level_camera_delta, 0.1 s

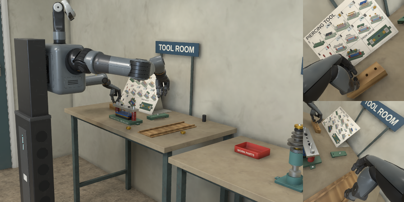R 61 379 2028, 1 100 0, 38 -1 92, 58, tips 16 9 124, 27 84 125, 6 84 125, -13 40 67. L -255 522 2528, 4 100 3, -77 5 -64, 18, tips 17 -29 123, 25 -64 124, 6 -64 125, -13 -40 66. Base. Camera 1393, 0 20 98, 100 -1 0

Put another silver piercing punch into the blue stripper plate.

R500500500500500500501t500500500i500500500m500501500r500500500 L500505500500500500492t500495500i500503500m500505500r500500500 B500500500
